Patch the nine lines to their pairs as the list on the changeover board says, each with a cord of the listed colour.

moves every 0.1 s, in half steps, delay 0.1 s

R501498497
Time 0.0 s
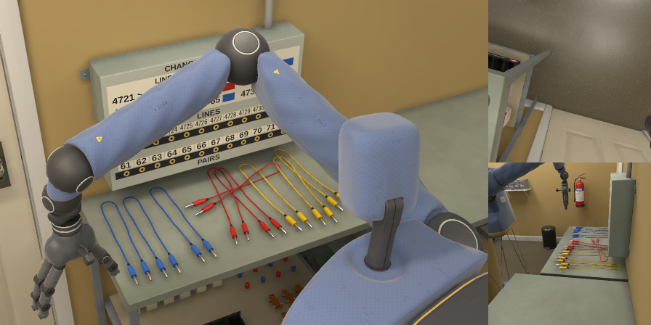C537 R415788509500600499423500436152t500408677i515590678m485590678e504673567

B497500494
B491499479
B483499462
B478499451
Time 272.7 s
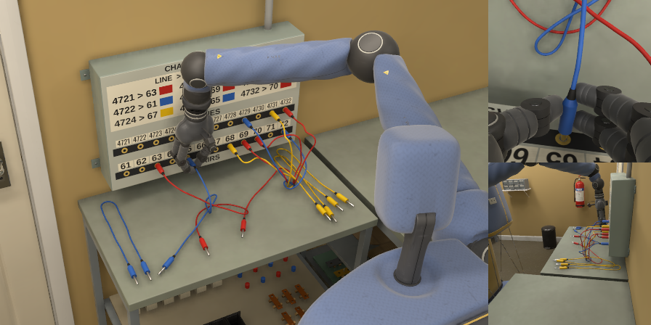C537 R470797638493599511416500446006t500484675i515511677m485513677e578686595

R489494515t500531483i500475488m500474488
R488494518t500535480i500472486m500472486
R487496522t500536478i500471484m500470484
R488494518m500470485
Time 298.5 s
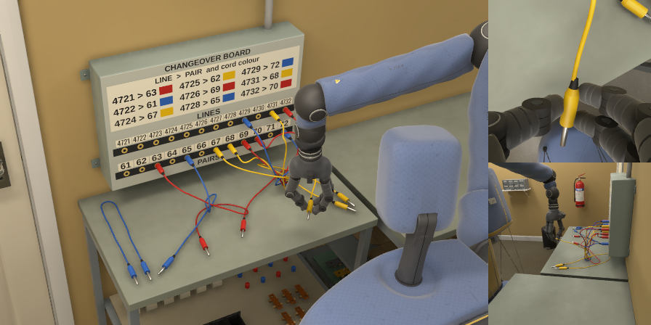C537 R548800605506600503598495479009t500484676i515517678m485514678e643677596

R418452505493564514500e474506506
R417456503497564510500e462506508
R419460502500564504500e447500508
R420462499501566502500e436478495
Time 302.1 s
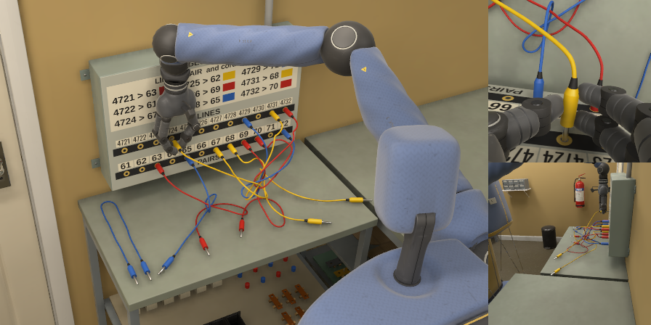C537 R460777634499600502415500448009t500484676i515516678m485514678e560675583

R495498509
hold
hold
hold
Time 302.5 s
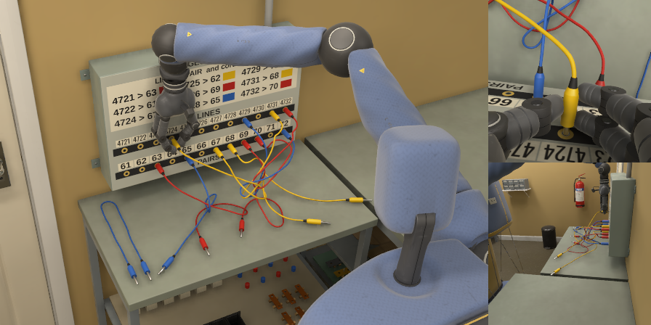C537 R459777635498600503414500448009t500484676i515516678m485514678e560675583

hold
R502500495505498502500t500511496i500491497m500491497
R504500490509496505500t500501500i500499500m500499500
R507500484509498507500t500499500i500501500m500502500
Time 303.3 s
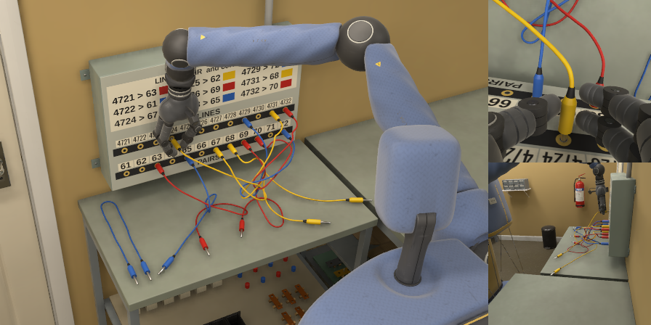C537 R460777633493599511416500446017t500479677i515520678m485518678e569673586

Rt500505500i500495500m500496500
Rt500500501
Rt500499500i500494500m500495500
Ri500494500m500495500
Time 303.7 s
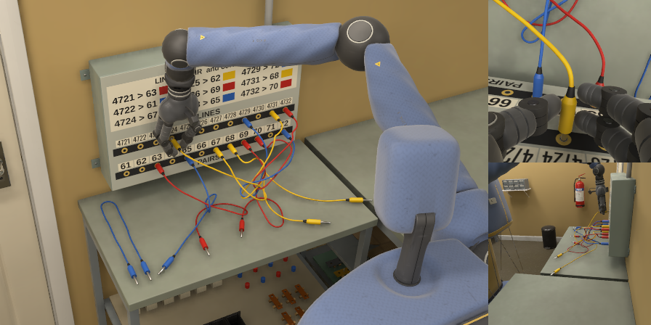C537 R460777633493599511416500446013t500480677i515515678m485515678e569673586

Ri500494500m500499500
Ri500494500m500501500
R501498497t500501500i500499500m500499500
Rt500515495i500490495m500488496
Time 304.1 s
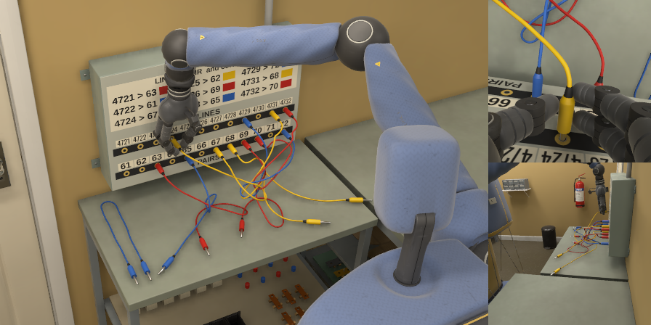C537 R460777633493599511416500446012t500478677i515511679m485514678e569673586

Rt500524490i500483491m500481492
Rt500520491i500485492m500483493
Rt500522489i500482491m500481491
Rt500526487i500480490m500478490
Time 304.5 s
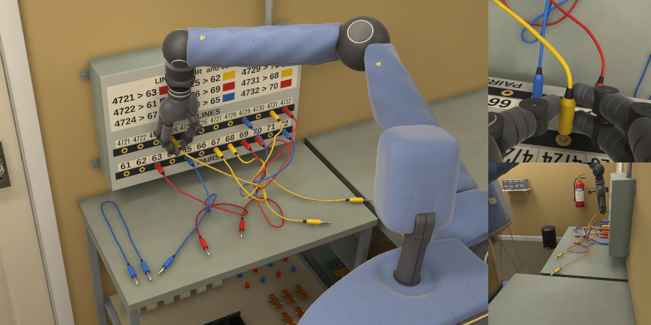C537 R460778633493599511416500446007t500482676i515510678m485512678e569673586

R499496498i500479490m500477489
R497496503t500528486i500478489m500476489
R493494509t500530484i500476488m500475488
R491494514t500533482i500473486m500472486
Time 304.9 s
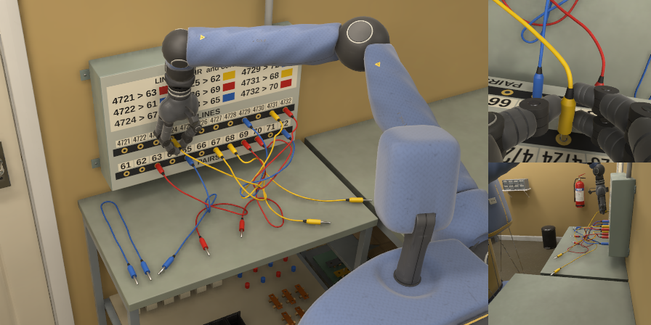C537 R460777633493599511416500446006t500482676i515510678m485512678e568673586

R488496520t500536479i500471484m500469484
R487496522
R486496525
hold
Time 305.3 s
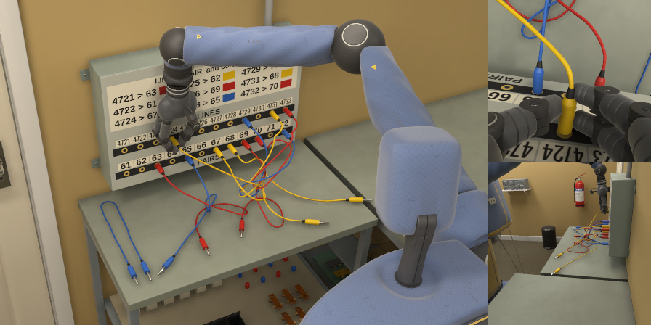C537 R458778636493599510416500446005t500483675i515510678m485512678e565675585

hold
hold
hold
hold
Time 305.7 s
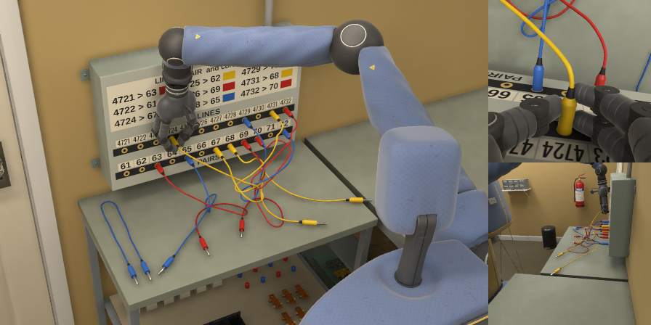C537 R458778636493599511416500446006t500483675i515510678m485512678e566675585

R498494505t500534481i500472485m500471485
R500494500t500522489i500484491m500482491
Rt500504498i500502498m500500498e497498497
Rt500495501i500511500m500508500
Rt500494502i500511501m500509501
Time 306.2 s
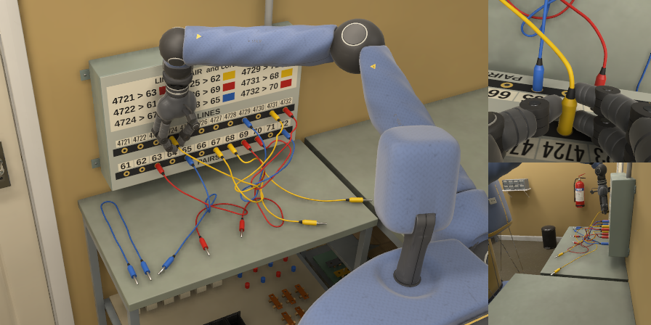C537 R459778636493599511416500446009t500483675i515513677m485514677e566674585

Rt500494502i500510501m500508501
Rt500497501i500504501m500504501
R500492494i500500501m500501500
R504480488i500498500m500499500
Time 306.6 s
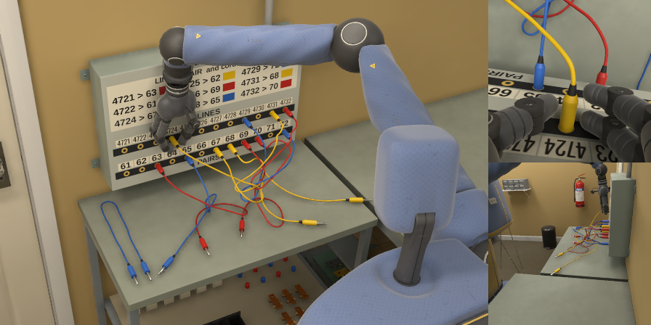C537 R458777636493599511416500446023t500477677i515523678m485522678e566673585

R510466477500504500500t500501500
R525454449497514499500
R542454423495526498500t500499500i500501500m500501500e536462494
R568466417492540497500e553452492
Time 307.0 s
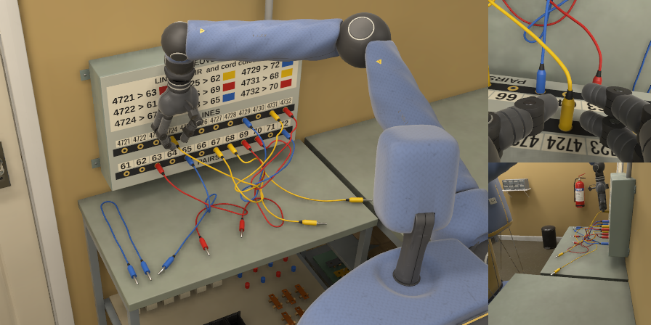C537 R462770628494599511412500453021t500478677i515521678m485521678e574666584

R590482430492552497500e565454496
R611496465493558499500e583468508
R622502499493560499500e596494524
R628506520495560498500e601510531
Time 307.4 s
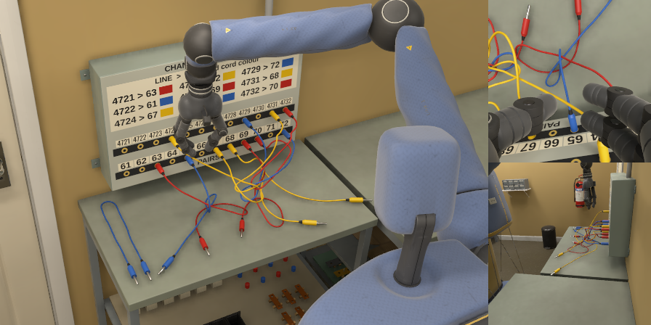C537 R484766617498600508400499490024t500476677i515522678m485523678e594658585

R626508525497560499500e596494514
R625506523497558499500e595490505
R625504521497558499500e600508512
R624506524497558499500e601520516
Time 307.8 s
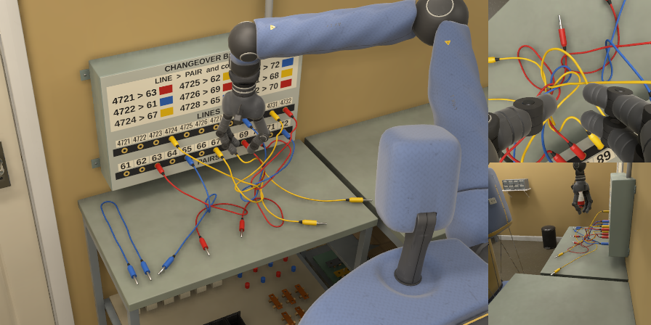C537 R512768622501600506406499535024t500476677i515522678m485523678e617658587

R624506526497558499500e602524513
R624506526499556498500e604526508
R624506526499556498500e597510494
R624504524500558500500e592498483
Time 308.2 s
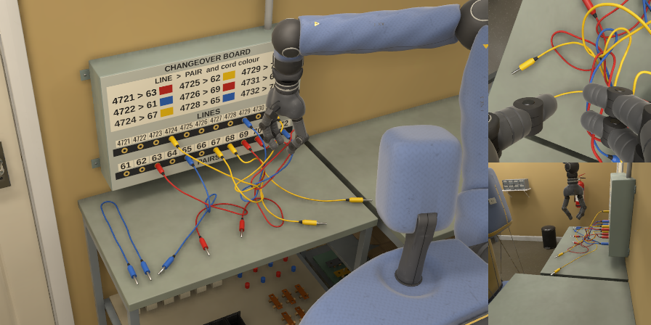C537 R540770629503600504430499572024t500476677i515522678m485523678e641661588

R624504524500558500500e595510486
R623516522499556498500e595532495
R617534523499552498500e590546499
R601560522500546500500e579556503
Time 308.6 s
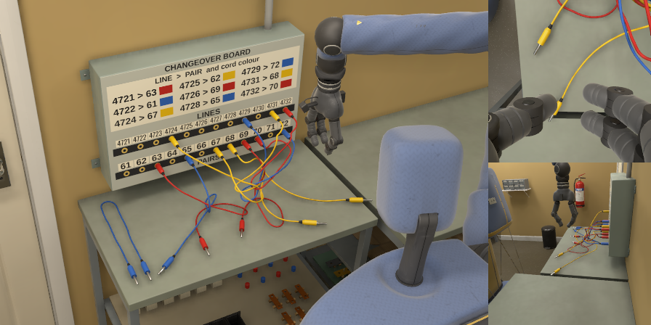C537 R568774634504600502468500595024t500476677i515522678m485523678e664666585

R585580518500538500500e561560508
R567592512501530497500e550574517
R550590508501522497500
R536570505500516500500
